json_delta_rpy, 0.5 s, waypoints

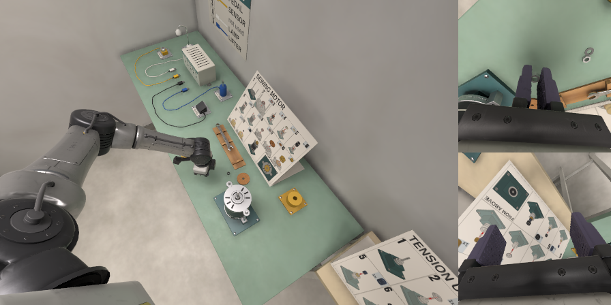R 326 -512 1108, 18 1 -98, -71 69 -13, 94. L 397 383 899, 0 1 -100, 83 56 1, 12. Base. Head 45 61. Camera 206 46 1731, 34 34 -88, 71 -71 0

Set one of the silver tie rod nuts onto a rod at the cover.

{"right": {"position": {"x": -0.1, "y": -0.3, "z": 0.8}, "rotation": {"roll": -0.1, "pitch": 0.0, "yaw": 0.0}}, "left": {"position": {"x": 1.9, "y": -47.1, "z": 65.5}, "rotation": {"roll": -0.4, "pitch": -0.2, "yaw": 52.1}, "grip": 0.00}, "head": {"pan": -0.5, "tilt": 0.0}}
